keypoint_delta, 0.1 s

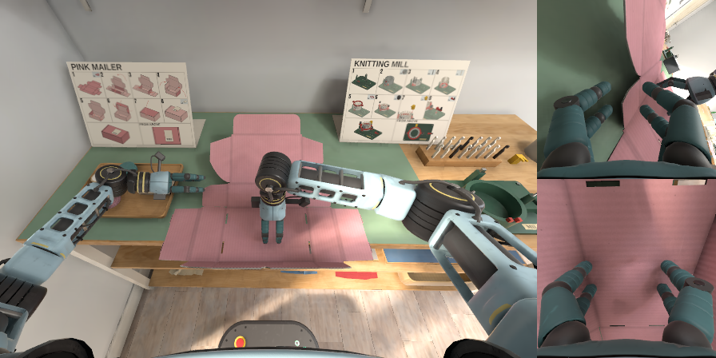R 11 546 279, 0 100 0, -1 0 -100, 89, tips 18 -53 131, 19 53 131, -19 53 131, -19 -53 131. L -221 519 397, 89 39 25, 46 -73 -50, 40, tips 19 28 131, 19 -28 131, -19 -28 131, -19 28 131. Base. Head 0 51. Camera 1371, 0 78 63, 100 0 0

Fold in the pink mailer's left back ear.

R526504504501500490501499510t500505500i500496500m500496500r500504500 L500500500502497497498503502t500500500i500500500m500500500r500500500 B500500500
